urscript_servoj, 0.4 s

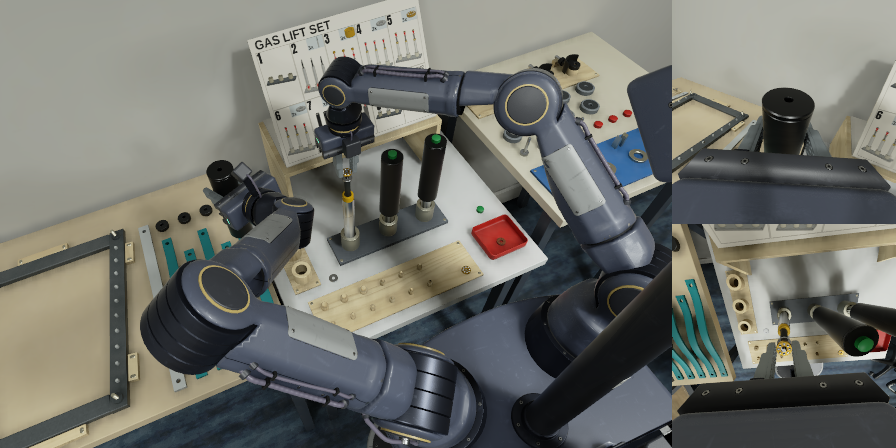R joints -27 62 17 50 -31 83 45, 551 92 301, 0 0 -100, 0 -100 0, 22. L joints 50 27 51 122 33 -55 -58, 564 349 364, 88 37 -29, 39 -92 0, 50. Torso joints 539. Base. Camera -94 349 1051, 56 -19 -81, -39 -92 -5
servoj([-0.4715, 1.0902, 0.2973, 0.8717, -0.5463, 1.4475, 0.7774]) # right
rq_move(205) # right
servoj([0.8640, 0.4747, 0.8961, 2.1230, 0.5811, -0.9682, -1.0146]) # left
rq_move(140) # left
set_torso([0.539])
set_base([0.000, 0.000, 0.0000])

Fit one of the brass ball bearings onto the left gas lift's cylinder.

servoj([-0.4626, 1.0995, 0.2916, 0.8967, -0.5487, 1.4125, 0.7822]) # right
rq_move(255) # right
servoj([0.8638, 0.4737, 0.8967, 2.1227, 0.5823, -0.9679, -1.0155]) # left
rq_move(163) # left
set_base([0.000, 0.000, -0.0003])
